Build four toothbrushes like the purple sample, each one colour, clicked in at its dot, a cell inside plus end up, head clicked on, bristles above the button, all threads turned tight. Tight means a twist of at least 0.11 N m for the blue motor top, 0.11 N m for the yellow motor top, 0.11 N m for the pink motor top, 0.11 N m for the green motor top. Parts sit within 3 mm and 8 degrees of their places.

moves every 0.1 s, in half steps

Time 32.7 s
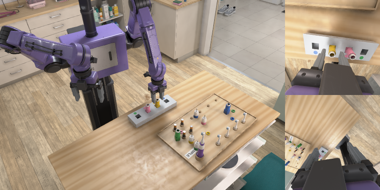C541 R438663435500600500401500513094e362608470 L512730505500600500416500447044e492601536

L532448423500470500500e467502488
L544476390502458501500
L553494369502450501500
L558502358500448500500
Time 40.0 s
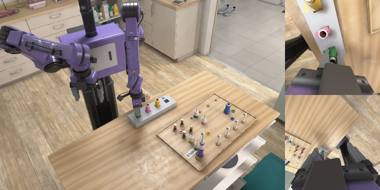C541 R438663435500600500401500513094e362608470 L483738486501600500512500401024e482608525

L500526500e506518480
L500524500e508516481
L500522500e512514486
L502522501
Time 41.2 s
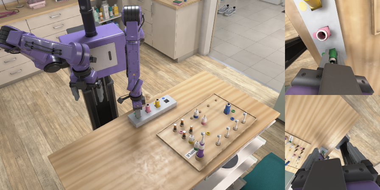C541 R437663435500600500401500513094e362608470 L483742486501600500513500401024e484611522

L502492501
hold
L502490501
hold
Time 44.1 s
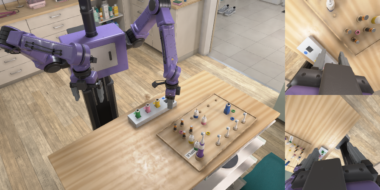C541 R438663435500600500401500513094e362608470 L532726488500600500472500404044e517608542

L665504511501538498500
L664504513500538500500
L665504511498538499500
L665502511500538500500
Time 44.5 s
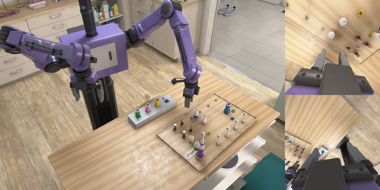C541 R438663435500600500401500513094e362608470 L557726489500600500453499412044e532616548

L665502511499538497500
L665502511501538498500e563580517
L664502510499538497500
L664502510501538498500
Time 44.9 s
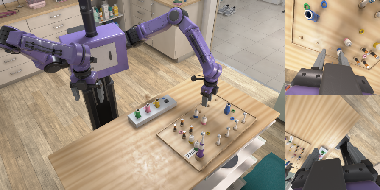C541 R438663435500600500401500513094e362608470 L582727490499600500436500423044e542628551

L665502511499538497500
L658502511499536497500
L635504510499530497500
L604508506499524497500
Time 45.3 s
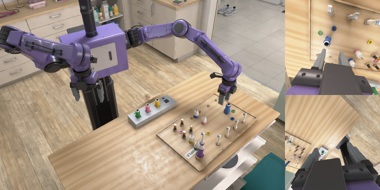C541 R438663435500600500401500513094e362608470 L605727492500600500424500436044e547643547

L564512504498516499500
L532516499
hold
L502508497
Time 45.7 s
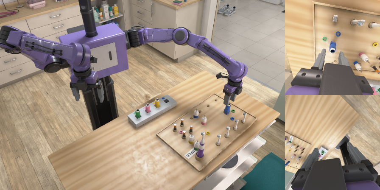C541 R438663435500600500401500513094e362608470 L611729492500600500420500440044e548651543

hold
hold
L501500498
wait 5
L500510500
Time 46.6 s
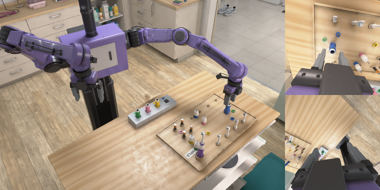C541 R438663435500600500401500513094e362608470 L611730492500600500420500440044e548652543

L500524500
L500546500
L500562500
L500564500
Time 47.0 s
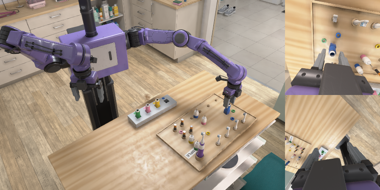C541 R438663435500600500401500513094e362608470 L611735492500600500420500440044e548655542

L500554500
L500534500
hold
hold
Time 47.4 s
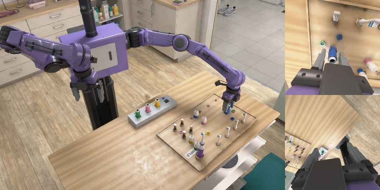C541 R438663435500600500401500513094e362608470 L611742492500600500420500440044e547659540

L500500500500500500460
L500500500500500500460
L500500500500500500460
hold
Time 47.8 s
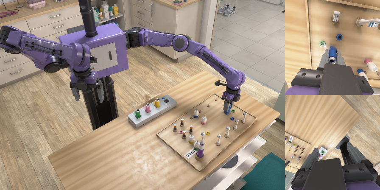C541 R438663435500600500401500513094e362608470 L611742492500600500420500440025e547660540

hold
hold
L493480503
L482460505
L451438513500498500500
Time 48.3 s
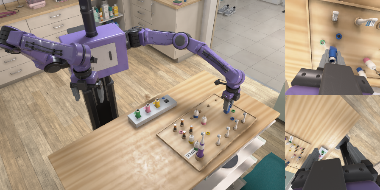C541 R438663435500600500401499513094e362608470 L610739492500600500420500440025e548657541

L415428523502496501500e500376579
L380442533502494501500e492368593
L357462539502494501500e484382593
L344482543502494501500
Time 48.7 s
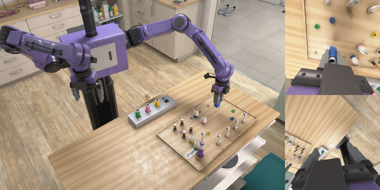C541 R438663435500600500401500513094e362608470 L593730497501600500422501437025e547638553

L342494544501494503500
L340498543501492503500
L340498543501492503500
L340496546
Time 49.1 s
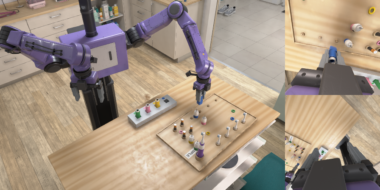C541 R438663435499600500401499513094e362608470 L570730503501600499424500435025e542624562

L340496546502494501500e446428520
L342496547502492501500e443432513
L343498545502492501500e440436504
L346498545502492501500
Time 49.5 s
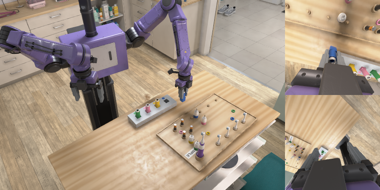C541 R438663435500600500401499513094e362608470 L546729510501600500427500432025e534613565

L352500543501494503500
L377510534501494503500
L409520526
L447528515
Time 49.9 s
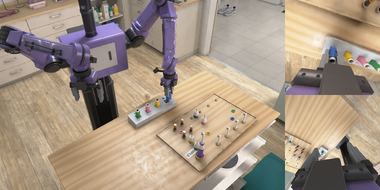C541 R437663435500600500401500513094e362608470 L528731515500600500429500430025e524605562

L476528508
hold
L499510502
hold
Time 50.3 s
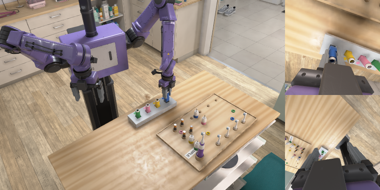C541 R438663435500600500401500513094e362608470 L526734516500600500429500430025e524606558

hold
hold
hold
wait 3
L500502500499500497500
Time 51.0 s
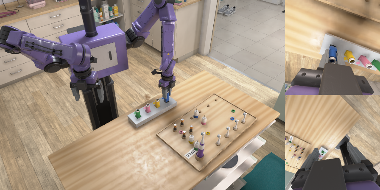C541 R438663435500600500401500513094e362608470 L526734516500600500429500430025e524606558

L501504498498498496500
L501506498
L501508498
L500512500
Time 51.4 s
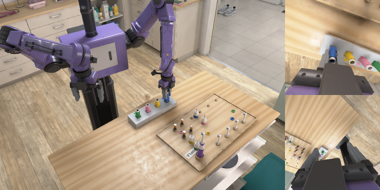C541 R438663435500600500401500513094e362608470 L526735516501600499429500429025e522605556

L499520502
L499524502
L500528500
L501528498e508516474
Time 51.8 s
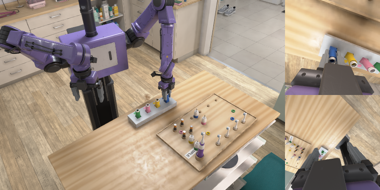C541 R438663435500600500401500513094e362608470 L526738516501600499429500429025e522607552

L501526498e508516477
L501524498e507514478
L501522498e503512478
L503522499e499510473
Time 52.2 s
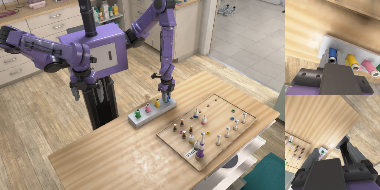C541 R437663435500600500401500513094e362608470 L526741516501600499429500429025e524609549

L503526499
L503528499
L502532501
hold
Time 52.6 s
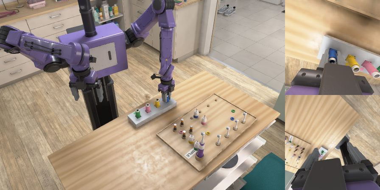C541 R437663435500600500401500513094e362608470 L526742516502600499430500429025e523609548

L502524501
L502518501
L502510501
L502500501
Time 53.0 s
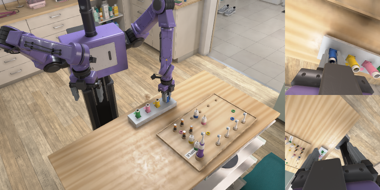C541 R437663435500600500401500513094e362608470 L526742516502600499430500429025e523609548

L502494501
L502492501
hold
hold
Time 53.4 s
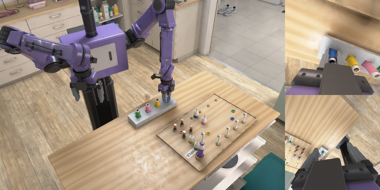C541 R438663435500600500401500513094e362608470 L526742516502600499429500429025e522608548

hold
hold
hold
L499492502500500500513
hold
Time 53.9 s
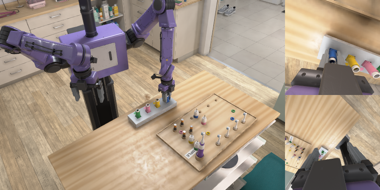C541 R438663435500600500401500513094e362608470 L526741516502600499429500429036e523608548

L499494502
hold
hold
hold
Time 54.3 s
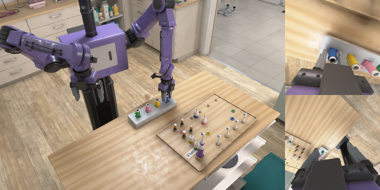C541 R438663435500600500401500513094e362608470 L526740516502600499429500429038e523608549

hold
hold
L499484502
L500466500
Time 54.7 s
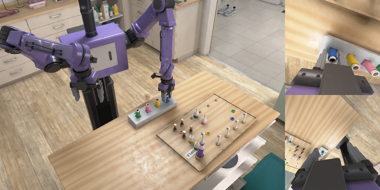C541 R438663435500600500401500513094e362608470 L526740516502600499429500429038e523608549

L501436498
L501418491502502501492
L504426469e502488566
L505448441502504501500
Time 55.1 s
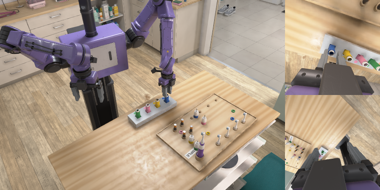C541 R438663435500600500401500513094e362608470 L526729514502600499429500430030e522604560

L513478408502506501500
L518500382502508501500
L520514365501510503500
L520518360499510502500e528556406
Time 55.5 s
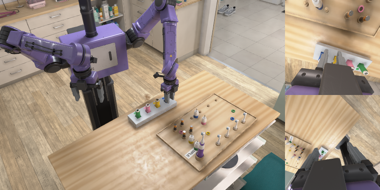C541 R438663435500600500401500513094e362608470 L529728497501600500426501433030e525608553

L519518359499510502500e524562406
L518518361499510502500e517566408
L519520362500510500500e510568408
L519520366500510500500
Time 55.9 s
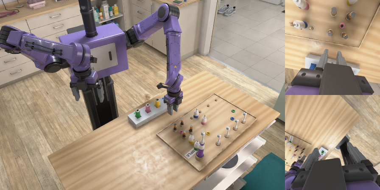C541 R438663435500600500401500513094e362608470 L531731476500600501423501437030e528618539

L516520386
L511518414497506501500
L505520448
L503518473
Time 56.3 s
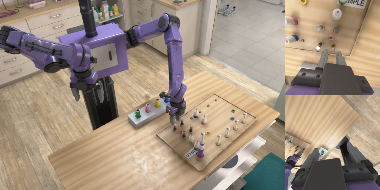C541 R438663435500600500401500513094e362608470 L533734463500600501421500439030e527626529

L501514491
hold
L501504498
hold
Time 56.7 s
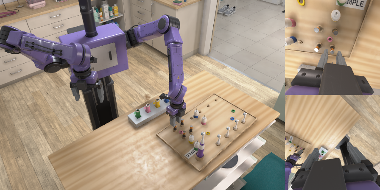C541 R438663435500600500401500513094e362608470 L533735462500600500421500439030e527628528

hold
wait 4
L500508500
L499516502
L501522503
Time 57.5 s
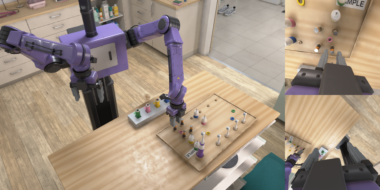C541 R438663435500600500401500513094e362608470 L533736462500600500421500439030e527628527

L501524503
L502518501
hold
L500504500
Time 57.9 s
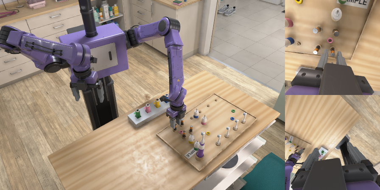C541 R438663435500600500401500513094e362608470 L533739462500600500421500439030e528630526

L500502500500500500470
hold
hold
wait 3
L497482501
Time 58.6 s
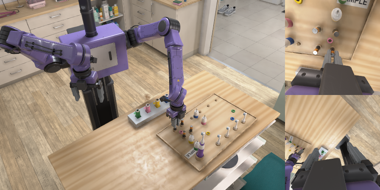C541 R438663435500600500401500513094e362608470 L533739462500600500421500439013e528630526

L493462503500502500500
L473442511500510500500
L449434524500518500500e489448536
L414434539500530500500e482440541
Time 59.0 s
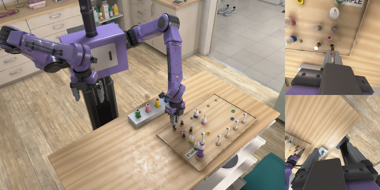C541 R438663435500600500401500513094e362608470 L530733463500600500419500442013e526625529

L390438550501538498500e476436544
L374442556503546499500
L369444560503548499500
L367444561502550501500
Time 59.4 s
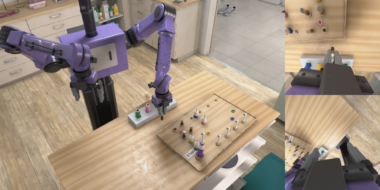C541 R438663435500600500401500513094e362608470 L513724471501600500408501460013e522615536

L365446562502548501500
L365456562502548501500
L371468561502546501500e468468522
L392488551502540501500
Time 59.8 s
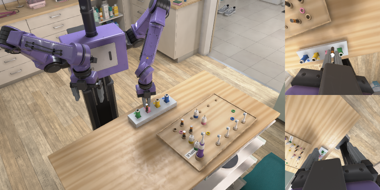C541 R438663435500600500401500513094e362608470 L493716481501600500401501485013e516607541

L417506539502530501500
L450518522
L473522511501510503500
L491518503
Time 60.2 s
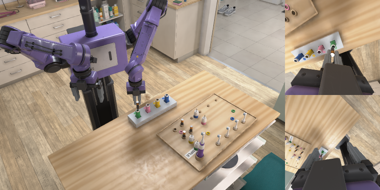C541 R438663435500600500401500513094e362608470 L483718486501600500400501497013e513606540

hold
L499504502500500500500
hold
L500500500
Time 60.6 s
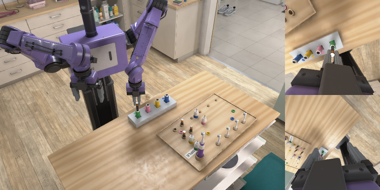C541 R438663435500600500401500513094e362608470 L483719486500600500400500498013e513607539

L500500500
hold
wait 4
L502502501
L502506501
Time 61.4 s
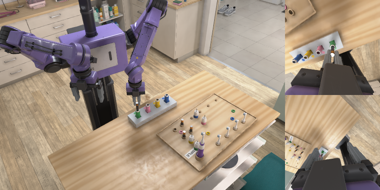C541 R438663435500600500401500513094e362608470 L483719486500600500400500498013e513607539

L502512501
L499520502
L499528502
L500536500
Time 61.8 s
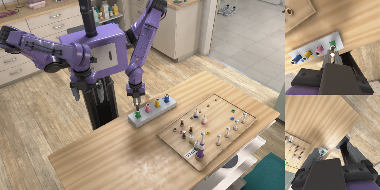C541 R438663435500600500401500513094e362608470 L483722486500600500400500498013e513608538

L500540500
L500542500
L500538500
L500532500
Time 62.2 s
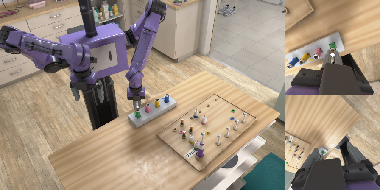C541 R438663435500600500401500513094e362608470 L483728486500600500400500498013e512610533

L500522500
L500512500
hold
hold
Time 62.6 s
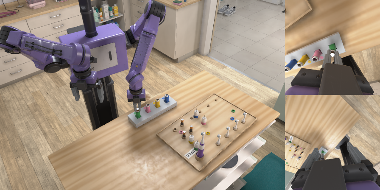C541 R438663435500600500401500513094e362608470 L483731486500600500400500498013e511611531

hold
L500500500500500500515
hold
hold
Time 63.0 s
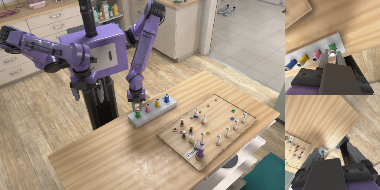C541 R438663435500600500401500513094e362608470 L483731486500600500400500498028e511611531

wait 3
L506484499e513496513
L517466497e522492529
L547450490500498500500e541492546
L581448482500496500503e555500555
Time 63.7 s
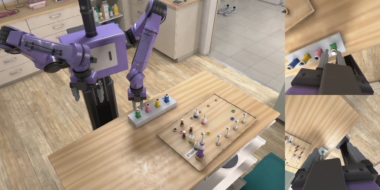C541 R438663435500600500401500513094e362608470 L485727485500600500400500498028e513610534

L615470475500492500500e564514545
L635496469500492500500e567530530
L646518467500490500500e566542517
L649528467501490498500e562550507
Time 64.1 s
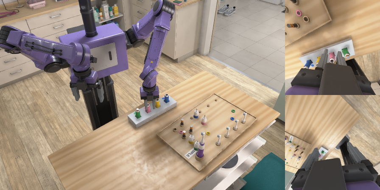C541 R438663435500600500401500513094e362608470 L503724481499600500400499494031e523613540

L650532465501490498500
L649532467499490497500
L651532468498490499500
L646532467498492499500
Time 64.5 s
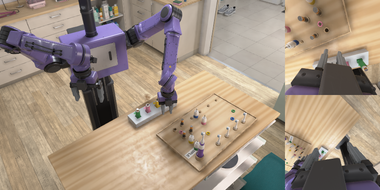C541 R438663435500600500401500513094e362608470 L525729475500600500401500489031e532621540

L624530472498492499500
L596528477
L559524486
L529522493
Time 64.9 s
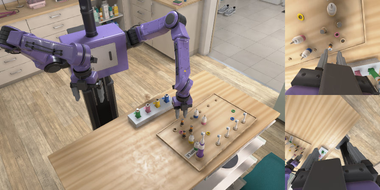C541 R438663435500600500401500513094e362608470 L542733471499600500401499486031e537629539

hold
L503508499
hold
L500502500
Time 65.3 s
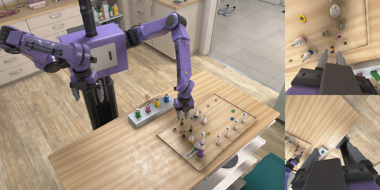C541 R438663435500600500401500513094e362608470 L544735471500600500401500486031e537630538

hold
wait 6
L498498499
hold
hold
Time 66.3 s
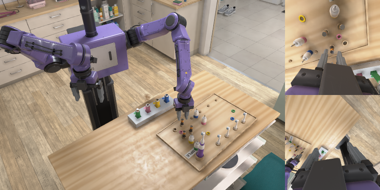C541 R438663435500600500401500513094e362608470 L543735471500600500401500485031e537630538

L500500500
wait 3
L502508501e506510499
L502516501e505512496
L502524501e506516494
